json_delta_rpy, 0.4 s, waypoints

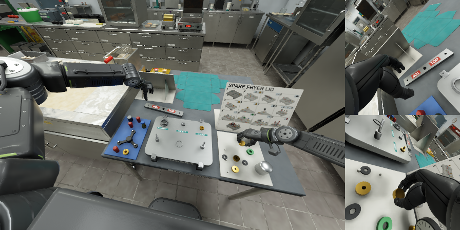R 486 -309 871, 0 0 -100, 59 81 0, 22, tips 13 22 104, 20 57 105, 5 57 105, -8 34 51, -18 33 47. L 612 238 1015, -1 0 -100, -100 9 1, 52, tips 13 -7 105, 20 -72 105, 5 -72 105, -9 -34 56, -18 -33 50. Base. Camera 131 13 1439, 64 12 -76, 18 -98 0

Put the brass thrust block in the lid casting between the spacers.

{"right": {"position": {"x": -9.6, "y": 58.2, "z": 53.5}, "rotation": {"roll": 0.0, "pitch": 0.0, "yaw": -2.0}, "grip": 0.09, "thumb": {"thumb_x": 0.7, "thumb_y": 12.8, "thumb_z": -3.4}, "index": {"index_x": -1.0, "index_y": -7.1, "index_z": -1.8}, "middle": {"middle_x": -0.2, "middle_y": -7.2, "middle_z": -2.3}, "ring": {"ring_x": 0.0, "ring_y": 0.0, "ring_z": -2.6}, "little": {"little_x": -0.1, "little_y": 1.1, "little_z": -2.7}}, "left": {"position": {"x": 55.8, "y": -33.4, "z": -93.5}, "rotation": {"roll": -0.1, "pitch": -0.7, "yaw": -1.9}, "grip": 0.64, "thumb": {"thumb_x": 0.1, "thumb_y": 0.2, "thumb_z": 0.0}, "index": {"index_x": 0.0, "index_y": -0.1, "index_z": 0.2}, "ring": {"ring_x": -0.2, "ring_y": 0.0, "ring_z": -0.2}, "little": {"little_x": 0.3, "little_y": 0.7, "little_z": -0.5}}, "base": {"forward": -0.1, "left": 0.1, "turn_left": 0.0}}
